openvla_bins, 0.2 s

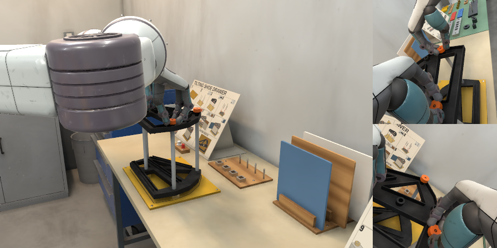R -45 -18 979, 0 95 30, 87 -15 47, 14, tips 18 41 152, 34 74 154, 9 76 154. L -152 -62 1124, 1 95 30, -87 -14 48, 12, tips 24 -42 152, 34 -76 154, 8 -75 153. Base. Camera 547, -1 -95 -30

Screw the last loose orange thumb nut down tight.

128 128 129 129 190 147 1 129 128 128 128 128 128 128 128 128 128 127 128 130 191 148 0 128 128 128 128 128 128 128 128 128 128 128 128
